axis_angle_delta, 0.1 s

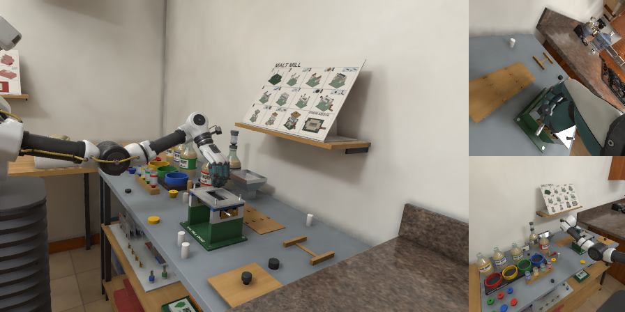R 687 -274 149, 0 0 -100, 30 -95 0, 16, tips 12 32 123, 21 62 125, 3 64 126, -13 58 122, -27 60 110. Base. Camera 147 -1114 471, 57 79 -22, 82 -57 8

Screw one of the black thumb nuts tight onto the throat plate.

position: -0.4 -0.3 0.1; rotation: -0.14 0.15 -0.98 2.6; gripper: 0.1; thumb: 1.2 3.7 -1.9; index: -0.1 -2.0 -0.9; middle: 0.2 -1.7 -0.8; ring: 0.0 0.0 -0.1; little: 0.0 0.1 0.0
base: 0.0 0.0 0.0
